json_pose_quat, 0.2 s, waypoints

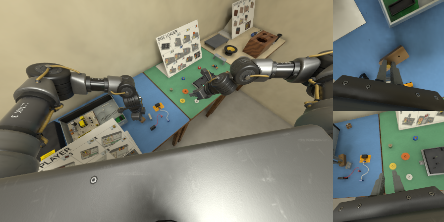R 489 -233 175, 47 33 -82, 58 -82 0, 22. L 450 106 36, 0 0 -100, 99 -17 0, 11. Base. Camera 114 -11 700, 47 -8 -88, -17 -99 0
{"right": {"position": [0.489, -0.233, 0.175], "rotation": [0.090, -0.909, -0.288, -0.288], "gripper": 0.022}, "left": {"position": [0.450, 0.106, 0.036], "rotation": [0.001, 0.765, 0.644, -0.002], "gripper": 0.011}, "base": [0.000, 0.000, 0.000]}

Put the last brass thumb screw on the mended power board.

{"left": {"position": [0.450, 0.107, 0.054], "rotation": [0.001, 0.761, 0.649, -0.002], "gripper": 0.000}}
